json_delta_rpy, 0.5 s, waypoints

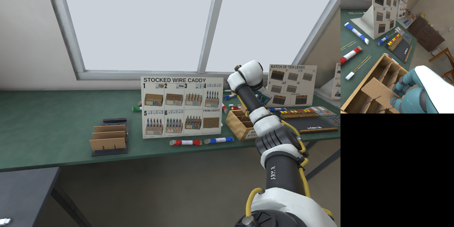R 305 -802 951, -4 -6 -100, -44 -89 7, 0, tips 15 40 124, 23 52 125, 6 52 125, -9 40 58, -20 38 54. Base. Head -40 32. Camera 129 -64 1339, 57 -55 -61, -64 -77 9

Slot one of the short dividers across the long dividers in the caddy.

{"arm": {"position": {"x": 3.1, "y": -1.4, "z": -13.6}, "rotation": {"roll": 1.7, "pitch": 0.9, "yaw": 1.5}, "thumb": {"thumb_x": 4.3, "thumb_y": 30.4, "thumb_z": -16.1}, "index": {"index_x": -2.8, "index_y": -15.3, "index_z": -7.2}, "middle": {"middle_x": -1.8, "middle_y": -13.2, "middle_z": -7.8}, "ring": {"ring_x": -0.2, "ring_y": 0.2, "ring_z": -0.6}, "little": {"little_x": 0.7, "little_y": -0.1, "little_z": 0.3}}, "head": {"pan": 0.1, "tilt": 0.0}}
